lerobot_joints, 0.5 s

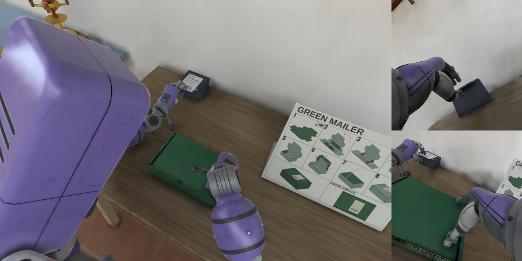R joints 74 34 -43 117 37 -82 49, 536 -63 92, 3 22 -98, 98 17 6, 96, tips 15 -12 123, 23 106 124, 7 106 126, -10 40 66. L joints 71 27 -39 59 -84 -30 126, 775 296 81, 89 16 -43, -43 -8 -90, 22, tips 15 -29 124, 24 -66 125, 7 -65 125, -10 -41 66. Torso joints 353. Base. Camera 160 -230 788, 52 37 -77, 63 -77 6
{"right_j1.pos": 74.2, "right_j2.pos": 34.0, "right_j3.pos": -43.4, "right_j4.pos": 117.2, "right_j5.pos": 36.5, "right_j6.pos": -81.9, "right_j7.pos": 49.4, "right_grip.pos": 100, "right_thumb_x.pos": 14.6, "right_thumb_y.pos": -12.1, "right_thumb_z.pos": 123.0, "right_index_x.pos": 23.3, "right_index_y.pos": 105.7, "right_index_z.pos": 124.3, "right_middle_x.pos": 6.8, "right_middle_y.pos": 106.0, "right_middle_z.pos": 125.6, "right_ring_x.pos": -9.7, "right_ring_y.pos": 40.0, "right_ring_z.pos": 66.3, "left_j1.pos": 70.7, "left_j2.pos": 27.3, "left_j3.pos": -38.6, "left_j4.pos": 58.9, "left_j5.pos": -84.5, "left_j6.pos": -30.5, "left_j7.pos": 126.2, "left_grip.pos": 23, "left_thumb_x.pos": 15.2, "left_thumb_y.pos": -28.8, "left_thumb_z.pos": 124.0, "left_index_x.pos": 23.7, "left_index_y.pos": -65.6, "left_index_z.pos": 125.2, "left_middle_x.pos": 6.5, "left_middle_y.pos": -65.2, "left_middle_z.pos": 125.1, "left_ring_x.pos": -9.9, "left_ring_y.pos": -40.5, "left_ring_z.pos": 65.9, "t1.pos": 353.5, "forward.pos": 0.0, "left.pos": 0.0, "turn_left.pos": 0.0}

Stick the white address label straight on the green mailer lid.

{"right_j1.pos": 74.3, "right_j2.pos": 33.6, "right_j3.pos": -43.8, "right_j4.pos": 115.9, "right_j5.pos": 37.4, "right_j6.pos": -82.1, "right_j7.pos": 48.8, "right_grip.pos": 100, "right_thumb_x.pos": 14.9, "right_thumb_y.pos": -11.7, "right_thumb_z.pos": 123.5, "right_index_x.pos": 23.3, "right_index_y.pos": 105.8, "right_index_z.pos": 124.5, "right_middle_x.pos": 5.3, "right_middle_y.pos": 107.5, "right_middle_z.pos": 126.0, "right_ring_x.pos": -10.0, "right_ring_y.pos": 40.4, "right_ring_z.pos": 66.7, "left_j1.pos": 76.5, "left_j2.pos": 24.7, "left_j3.pos": -42.2, "left_j4.pos": 48.5, "left_j5.pos": -90.7, "left_j6.pos": -30.1, "left_j7.pos": 135.4, "left_grip.pos": 22, "left_thumb_x.pos": 15.2, "left_thumb_y.pos": -28.9, "left_thumb_z.pos": 124.1, "left_index_x.pos": 23.7, "left_index_y.pos": -65.7, "left_index_z.pos": 125.3, "left_middle_x.pos": 6.5, "left_middle_y.pos": -65.5, "left_middle_z.pos": 125.2, "left_ring_x.pos": -9.9, "left_ring_y.pos": -40.6, "left_ring_z.pos": 66.6, "t1.pos": 353.3, "forward.pos": -0.2, "left.pos": -0.1, "turn_left.pos": 0.0}
